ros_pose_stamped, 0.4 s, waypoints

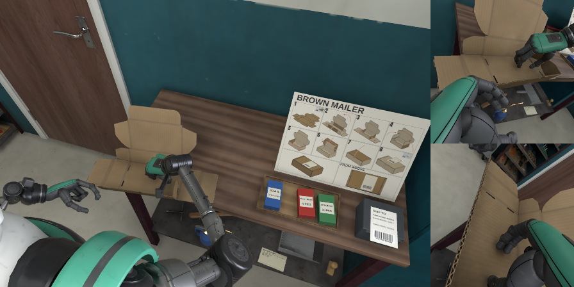R 462 -11 799, 18 0 -98, 11 99 2, 42, tips 15 18 124, 24 74 125, 6 76 125, -10 40 66, -22 39 60. L 284 157 831, -12 -84 -53, -99 5 13, 43, tips 15 -18 124, 24 -76 125, 6 -76 125, -10 -40 66, -22 -39 60. Base. Camera -8 -387 1737, 58 21 -79, 33 -95 -1
right_pose: {position: {x: 0.4617, y: -0.0108, z: 0.7986}, orientation: {x: 0.053, y: 0.994, z: 0.006, w: 0.091}}
right_gripper: {position: 0.0415}
right_thumb: {thumb_x: 0.0148, thumb_y: 0.0183, thumb_z: 0.1245}
right_index: {index_x: 0.0236, index_y: 0.0741, index_z: 0.1252}
right_middle: {middle_x: 0.0064, middle_y: 0.0755, middle_z: 0.1253}
right_ring: {ring_x: -0.0100, ring_y: 0.0399, ring_z: 0.0659}
right_little: {little_x: -0.0215, little_y: 0.0387, little_z: 0.0595}
left_pose: {position: {x: 0.2843, y: 0.1566, z: 0.8312}, orientation: {x: 0.625, y: -0.611, z: 0.290, w: 0.391}}
left_gripper: {position: 0.0425}
left_thumb: {thumb_x: 0.0151, thumb_y: -0.0182, thumb_z: 0.1242}
left_index: {index_x: 0.0236, index_y: -0.0758, index_z: 0.1253}
left_middle: {middle_x: 0.0063, middle_y: -0.0755, middle_z: 0.1250}
left_ring: {ring_x: -0.0102, ring_y: -0.0399, ring_z: 0.0664}
left_little: {little_x: -0.0217, little_y: -0.0393, little_z: 0.0598}
base: {forward: 0.0000, left: 0.0000, turn_left: 0.000}

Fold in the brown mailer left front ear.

right_pose: {position: {x: 0.4623, y: -0.0124, z: 0.7810}, orientation: {x: 0.055, y: 0.995, z: -0.003, w: 0.087}}
right_gripper: {position: 0.0424}
right_thumb: {thumb_x: 0.0174, thumb_y: 0.0236, thumb_z: 0.1236}
right_index: {index_x: 0.0246, index_y: 0.0882, index_z: 0.1269}
right_middle: {middle_x: 0.0064, middle_y: 0.0757, middle_z: 0.1250}
right_ring: {ring_x: -0.0101, ring_y: 0.0401, ring_z: 0.0656}
right_little: {little_x: -0.0206, little_y: 0.0387, little_z: 0.0586}
left_pose: {position: {x: 0.3279, y: 0.1648, z: 0.8206}, orientation: {x: 0.623, y: -0.609, z: 0.292, w: 0.394}}
left_gripper: {position: 0.0431}
left_thumb: {thumb_x: 0.0152, thumb_y: -0.0180, thumb_z: 0.1242}
left_index: {index_x: 0.0236, index_y: -0.0757, index_z: 0.1253}
left_middle: {middle_x: 0.0063, middle_y: -0.0764, middle_z: 0.1252}
left_ring: {ring_x: -0.0102, ring_y: -0.0399, ring_z: 0.0667}
left_little: {little_x: -0.0212, little_y: -0.0394, little_z: 0.0594}
base: {forward: -0.0002, left: -0.0003, turn_left: 0.000}
